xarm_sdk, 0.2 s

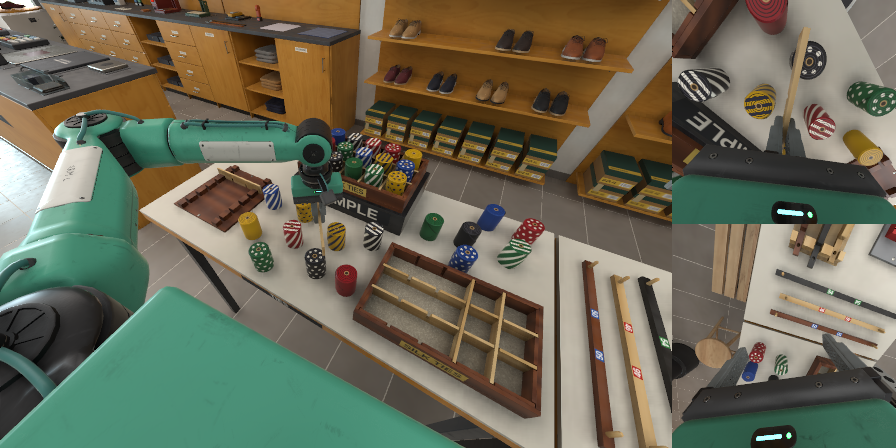R 703 -421 263, 0 1 -100, -92 -40 0, 110. L 499 263 112, 0 0 -100, -55 83 0, 5. Base. Camera 127 35 565, 61 29 -74, 43 -90 0
right.set_servo_cartesian([703.4, -421.1, 262.6, 180.0, 0.3, -66.5])
right.set_gripper_position(850)
left.set_servo_cartesian([499.3, 262.5, 112.5, 179.8, 0.0, -146.4])
left.set_gripper_position(42)
base.move(0.0, 0.0, 0.0)

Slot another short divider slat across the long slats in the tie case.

right.set_servo_cartesian([703.5, -421.5, 262.3, 180.0, 0.3, -66.5])
left.set_servo_cartesian([488.4, 200.1, 112.1, 180.1, 0.0, -154.2])
left.set_gripper_position(3)
base.move(-0.2, 0.2, 0.0)
